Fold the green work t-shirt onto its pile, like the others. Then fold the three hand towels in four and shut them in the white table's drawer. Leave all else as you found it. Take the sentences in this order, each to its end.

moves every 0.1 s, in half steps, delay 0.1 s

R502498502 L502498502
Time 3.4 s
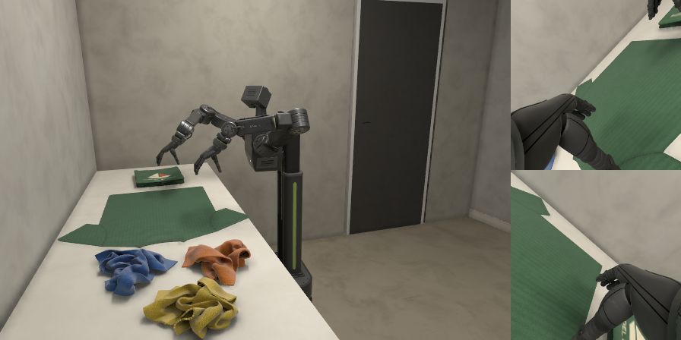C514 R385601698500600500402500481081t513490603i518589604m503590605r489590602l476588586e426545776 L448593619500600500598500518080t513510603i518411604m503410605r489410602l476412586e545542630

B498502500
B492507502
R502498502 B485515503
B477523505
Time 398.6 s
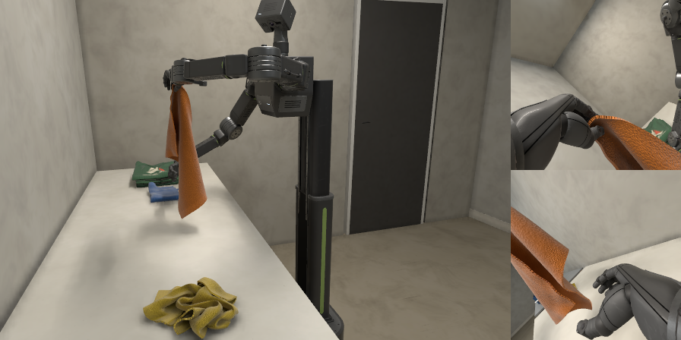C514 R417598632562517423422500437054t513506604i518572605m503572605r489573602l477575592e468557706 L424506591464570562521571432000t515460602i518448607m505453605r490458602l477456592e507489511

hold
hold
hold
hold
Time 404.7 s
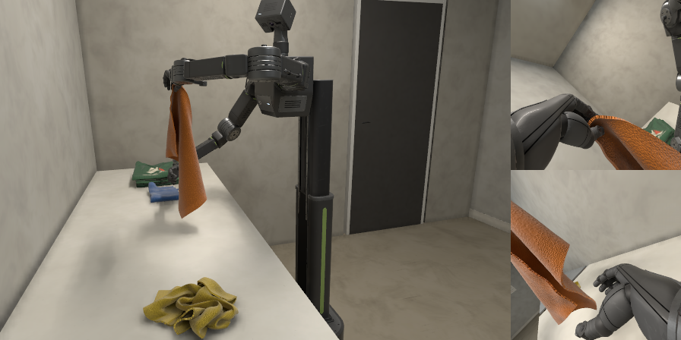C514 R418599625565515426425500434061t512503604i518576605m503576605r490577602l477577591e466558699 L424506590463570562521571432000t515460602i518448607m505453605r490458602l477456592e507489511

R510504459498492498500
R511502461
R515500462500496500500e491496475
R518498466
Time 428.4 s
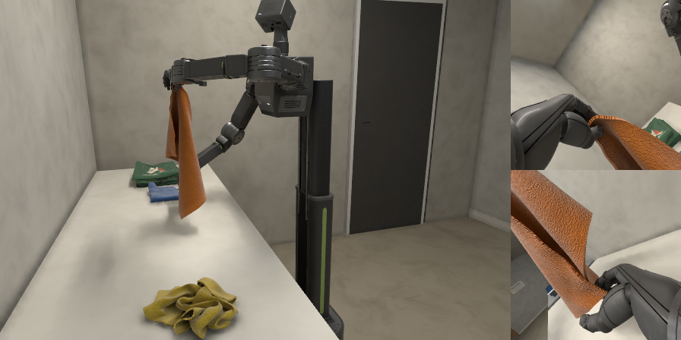C514 R432602608569514429429500430039t512514605i518565605m503565605r489565602l477568592e471562694 L424506590464570562521571432000t515460602i518448607m505453605r490458602l477456592e507489511

hold
hold
hold
hold
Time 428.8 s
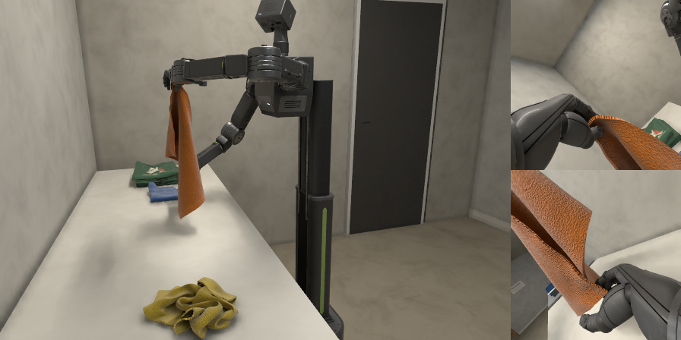C514 R432602608569514429429500430039t512514605i518565605m503565605r489565602l477568592e471562694 L424506590464570562521571432000t515460602i518448607m505453605r490458602l477456592e507489511

hold
Rt500502500i500499500m500498500r500498500
Rt500504499m500499500r500494500l500495500
R500498502t501513497i500494499m500497499l500494500
Rt500501500i500498500m500499500r500499500l500499500
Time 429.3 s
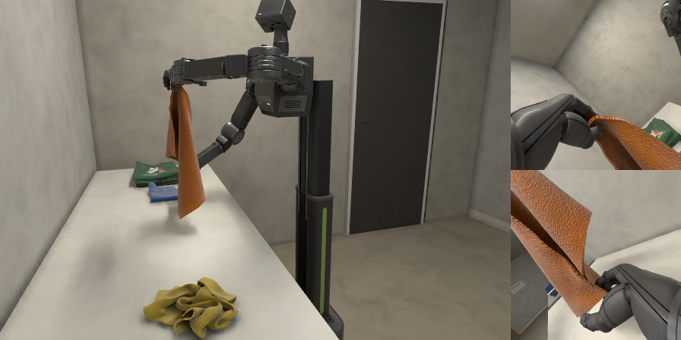C514 R432602608569514429429500430035t513517604i518564605m503564605r489562602l477565592e471562694 L424506590464570562521571432000t515460602i518448607m505453605r490458602l477456592e507489511

Rt501508499i500496500m500497500r500498500l500497500
Rt500496501i500501500m500500501r500501500l500501500
R502498500t500503500i500498500m500499500r500497500l500496499
Rt499496501m500498500r500501500l500500499
Rt500499501i500500501r500498500
Rt500499500m500499500r500498500l500498500
R500498502t501512497i500495499m500497499r500496500l500495500
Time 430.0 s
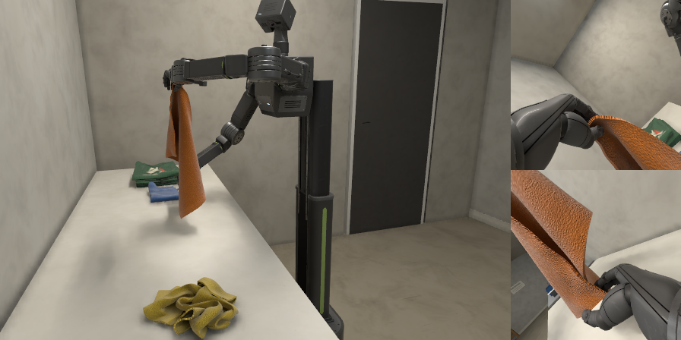C514 R432602608569514429429500430028t513520605i518560605m504560605r489560602l477562591e471562694 L424506590464570562521571432000t515460602i518448607m505453605r490458602l477456592e507489511

Rt500501500i500497500m500498500r500499500l500498500
Rt500509498i500495499m500498499r500497500l500497500
R500498500t499496501i500501500m500500501r500499500l500499500
Rt500499500i500499500r500497500l500497500
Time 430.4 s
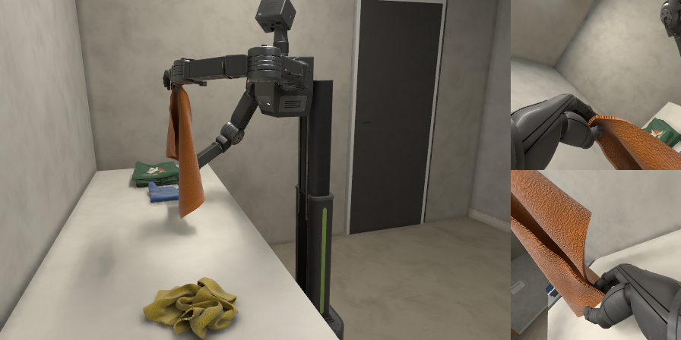C514 R432602608569514429429500430020t513525604i518557605m504558605r489557602l477559591e471562694 L424506590463570562521571432000t515460602i518448607m505453605r490458602l477456592e507489511

Rt501509497i500494498m500497499r500497500l500497500
R500496500t500501501i500498501m500496500r500498500
Ri500497501m500495500
Rt501508497i500496499m500497499r500498500l500498500
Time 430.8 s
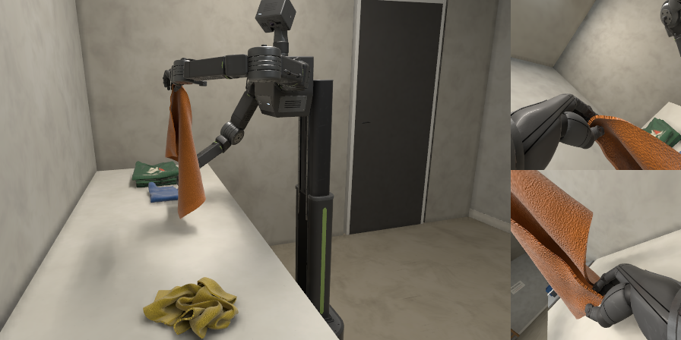C514 R432602608569514429429500430012t513530602i518553604m504556605r489553602l477555591e470562693 L424506590464570562521571432000t515460602i518448607m505453605r490458602l477456592e507489511

Rt500498501i500499500m500499500r500500499l500500501
Rt500499501i500499500m500499500r500498500l500499500
Rt499497501m500501500r500497500l500497500
Rt502516494i500491497m500495498r500495500l500495500
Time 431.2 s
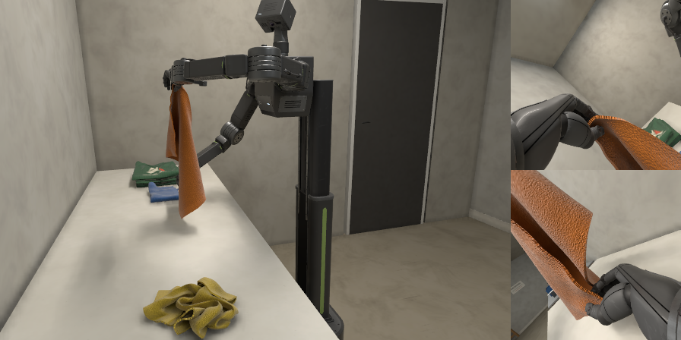C514 R431601607569514429429500430011t513529604i518552605m504554605r489552602l477554592e470562693 L424506590464570562521571432000t515460602i518448607m505453605r490458602l477456592e507489511

R502498500t500500501i500499500m500500501r500499500l500499500
R500498500t500499501i500498501m500497501r500499500l500499500
Rt499493502i500503501m500497501
Rt500507498i500497499m500498499r500497500l500496500
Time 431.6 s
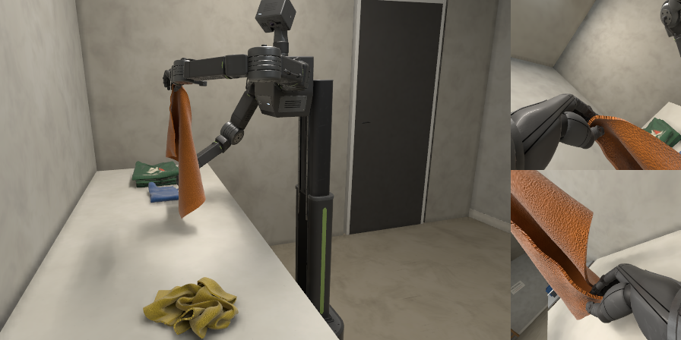C514 R431601607569514429429500430007t513532604i518550605m504552605r489549602l477551592e470562693 L424506590464570562521571432000t515460602i518448607m505453605r490458602l477456592e507489511

Rt502523490i499489495m500495497r500496500
Rt504530485i499485494m500494497
Rt505532480i499482492m500492496
Rt506533478i499480491m500491496
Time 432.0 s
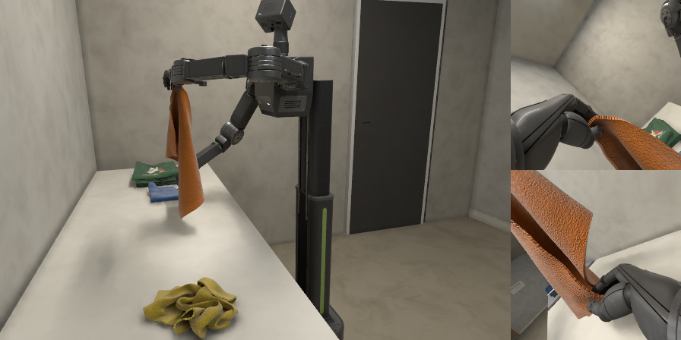C514 R431601607569514429429500430001t512535603i517548604m503549604r489546602l477548592e470562693 L424506590464570562521571432000t515460602i518448607m505453605r490458602l477456592e507489511

R502498500500498500500t506533478l500499500
Ri498479490m501491496
Rm501490496r500499500
Rt505532478i497478489l500499500
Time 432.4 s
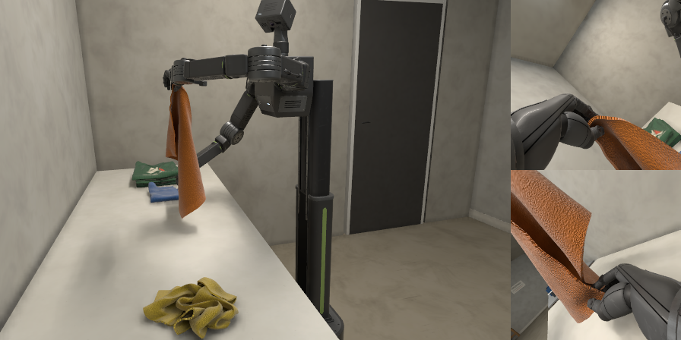C514 R431601607570514430429500430000t513538602i519550605m503549604r489545602l477547592e470562693 L424506590463570562521571432000t515460602i518448607m505453605r490458602l477456592e507489511

hold
Ri498477489r500499500
hold
hold
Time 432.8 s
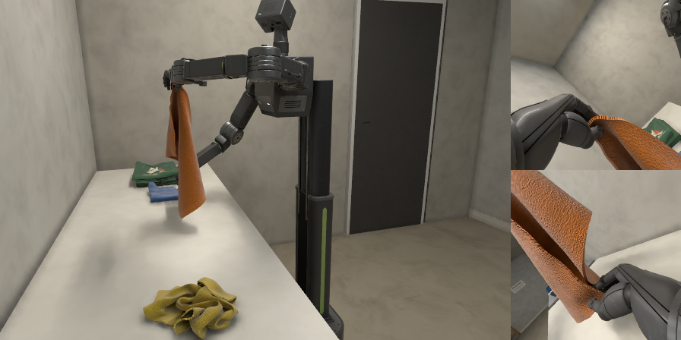C514 R431601607570514430429500429000t513538602i518550605m502549604r489544602l476546592e470562693 L424506590464570562521571432000t515460602i518448607m505453605r490458602l477456592e507489511

hold
hold
hold
hold
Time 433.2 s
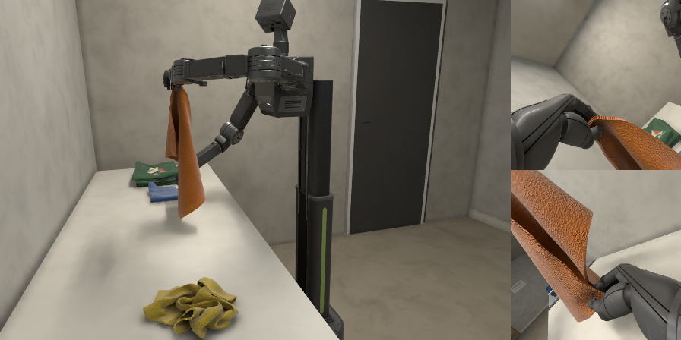C514 R431601607570514430429500429000t512538602i517550605m502549604r489544602l477546592e470562693 L424506590463570562521571432000t515460602i518448607m505453605r490458602l477456592e507489511

hold
hold
hold
hold
hold
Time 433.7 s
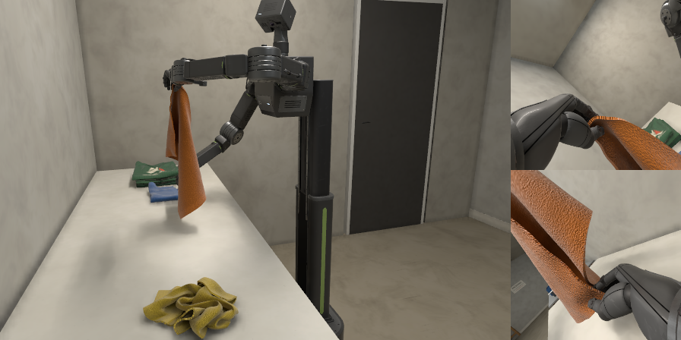C514 R431601607570514430429500429000t512538602i517550605m502549604r489544602l477546592e470562693 L424506590463570562521571432000t515460602i518448607m505453605r490458602l477456592e507489511

hold
R501494506500500502500 L504498501500498500500
R500490510503502504500 L506498499500494498500
R499482516505502507500 L507500497499488496500
R500476520508502509500 L509500494497482494500
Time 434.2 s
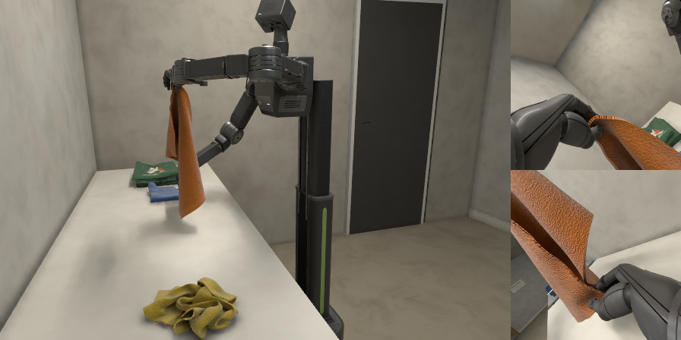C514 R431601607570515430429500430000t512538602i517550605m502549604r489544602l477546592e470562694 L424506590463570561522571433000t515460602i518448607m505453605r490458602l477456592e508489510

R499470527510502510500 L515500491497476493500
R498466531512504512500 L516502487496472491500
R497462535513504514500 L518504486496468491500
R497458537513504514500 L519506484496466491500
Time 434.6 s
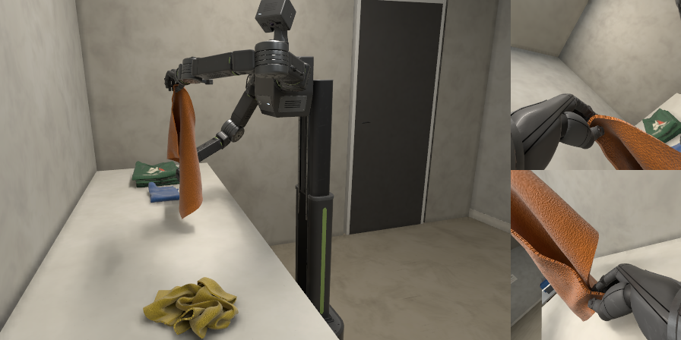C514 R430596612567524430428500431000t512538602i517550605m502549604r489544602l477546592e470560702 L426507588458573554535568436000t515460602i518448606m505453605r490458602l477456592e512486509

R497456539513504514500 L521508484496466489500
R497456539515504513500 L521510482496466489500
R498458541515504513500 L523512481498468488500
R498458541515506515500e490454563 L522512479497468486500
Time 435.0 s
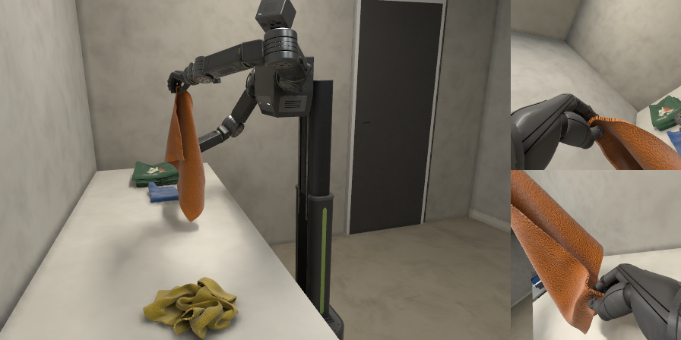C514 R429590618563535431426500433000t512538602i517550605m502549605r489544602l477546592e470556713 L429509584453577544551564443000t515460602i518448606m505453605r490458602l477456592e519479508

R499456545518506517500 L524516477499470484500
R499454547520508519500m502489495 L526522475500470480500
R499452549520510521500 L527530472500470480500
R499452549520510521500 L529538470502470477500e525486501
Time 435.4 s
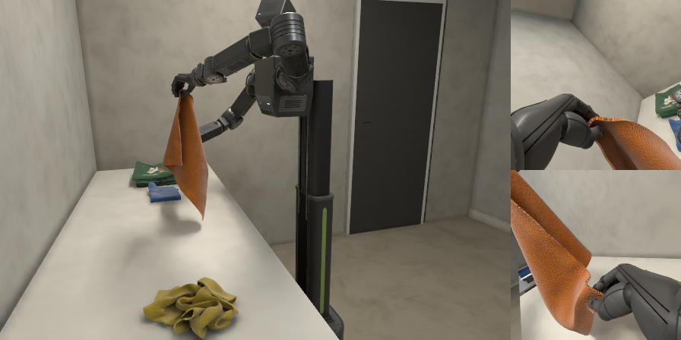C514 R429583626556549433423499436000t512538602i517550605m503549605r489544602l477546592e469547724 L433512580454581536566559453000t515460602i518448606m505453605r490458602l477456592e524470510

R502452551520510521500 L533544469502472477500e527514491
R502450551520508521500 L535552469502474477500e526534485
R503452548522508520500 L537558468501474475500e524536485
R505454546523510522500 L537560468501472475500e522536486
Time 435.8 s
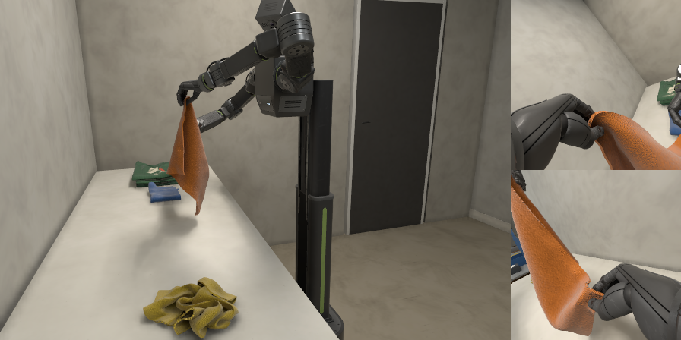C514 R428576634545563437420497440000t512538602i517550605m504549605r489544602l477546592e468535735 L437520575458586530579550466000t515460602i519448606m505453605r490458602l477456592e529470509

R504458544521510522500 L535558473502472477500e518536488
R506460542521510522500 L534556475502472477500e516540489
R505462538522510520500 L533556479504476479500e514546489
R505464536524512520500 L531556480506478480500e516550489
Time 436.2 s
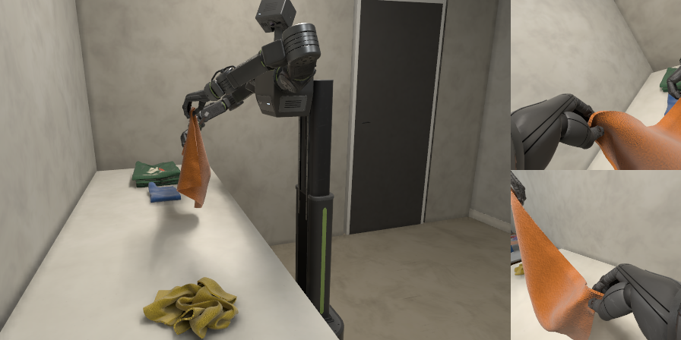C514 R428570641534574442417495444000t512538602i517550605m504549605r489544602l477546592e469524742 L442529570465590525589541478000t515460602i519449606m505453605r490458602l477456592e533477507

R504468532524512520500 L531558480509478482500e517550491
R506470529525514522500 L531560480509478482500e517550493
R505470527525514522500 L531562482509478482500e517544493
R505472527527514521500 L531562484509478482500e515544495
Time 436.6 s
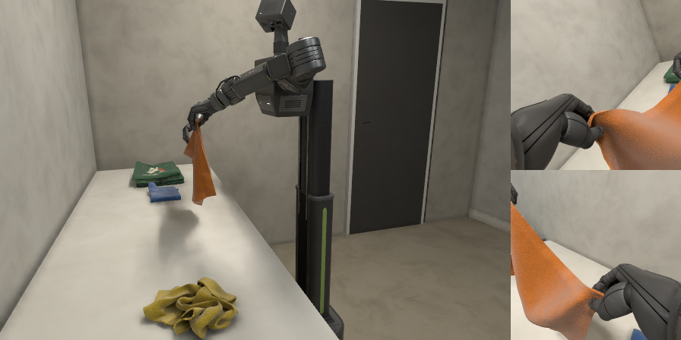C514 R428564647520586453414492450000t512538602i517550605m504549605r489544602l477546592e472517746 L448540566473593525595530493000t515460602i519449606m505453605r490458602l477456592e536485505

R505474527527514521500 L530564486509478484500e511538496
R507476523524512520500 L530564486507480484500e508536498
R506480519522512518500 L526560489507482484500e506530497
R505484515519510515500 L523552492506484487500e502526498
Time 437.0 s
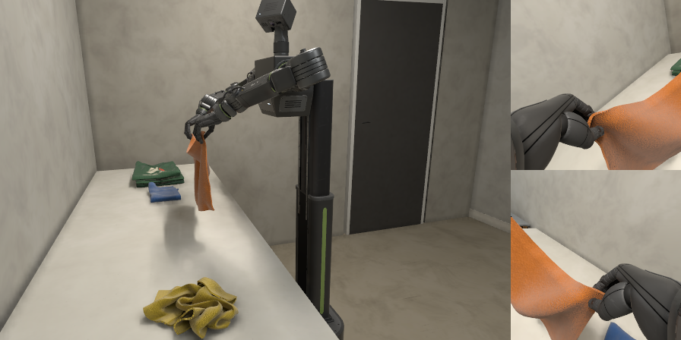C514 R428561651507593464412489455000t512538602i517550605m504550605r489544602l477546592e473514748 L452549564478594527597522505000t515460602i519449606m505453605r490458602l477456592e538492504

R504486511515508513500 L519540492504486491500
R504490509510506510500 L513530495503490493500
L510518498
L506508501502498498500
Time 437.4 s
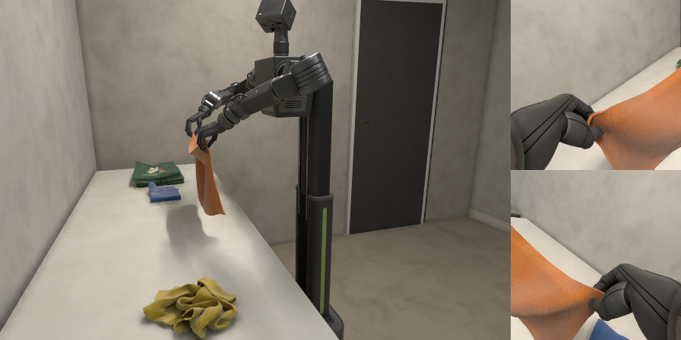C514 R429558654497596473410486458000t512538602i517550605m504550605r489544602l477546592e473514748 L456558563482594528598515514000t515460602i519449606m505453605r490458602l477456592e539496504

hold
R502498502502500500500
hold
hold
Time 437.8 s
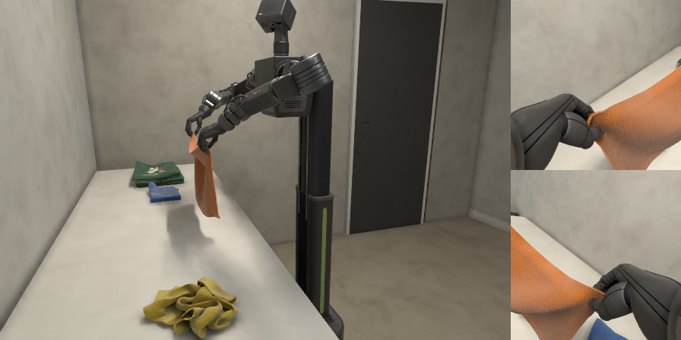C514 R429558654497596473410486458000t512538602i517550605m504550605r489544602l477546592e473514748 L456558563482594529598514514000t515460602i519449606m505453605r490458602l477456592e539496504

hold
hold
hold
hold
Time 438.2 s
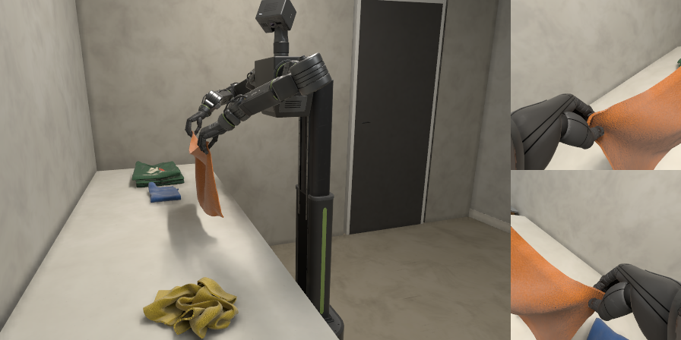C514 R429558654497597474410486458000t512538602i517550605m504550605r489544602l477546592e473515748 L456558563482594529598514514000t515460602i519449606m505453605r490458602l477456592e539496504

R502500500
hold
hold
hold
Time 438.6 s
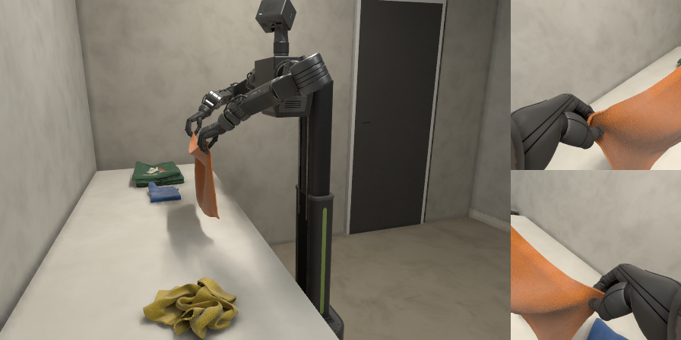C514 R429558654497597474410486458000t512538602i517550605m504550605r489544602l477546592e473515748 L456558563482594529598514514000t515460602i519449606m505453605r490458602l477456592e539496504

hold
hold
hold
hold
